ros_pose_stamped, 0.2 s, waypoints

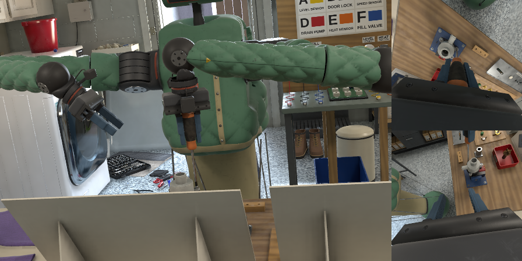R 553 -190 243, 0 71 -71, 100 0 0, 55. L 625 24 216, 0 0 -100, -28 96 0, 29. Camera 1869 259 584, -95 -17 -27, -14 98 -12
right_pose: {position: {x: 0.5528, y: -0.1904, z: 0.2434}, orientation: {x: -0.654, y: -0.653, z: -0.271, w: 0.270}}
right_gripper: {position: 0.0551}
left_pose: {position: {x: 0.6247, y: 0.0245, z: 0.2164}, orientation: {x: 0.141, y: -0.990, z: 0.002, w: 0.001}}
left_gripper: {position: 0.0289}

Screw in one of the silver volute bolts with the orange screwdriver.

right_pose: {position: {x: 0.5528, y: -0.1905, z: 0.2430}, orientation: {x: -0.654, y: -0.653, z: -0.271, w: 0.271}}
left_pose: {position: {x: 0.6255, y: 0.0243, z: 0.2150}, orientation: {x: -0.111, y: -0.994, z: 0.000, w: -0.003}}
left_gripper: {position: 0.0000}
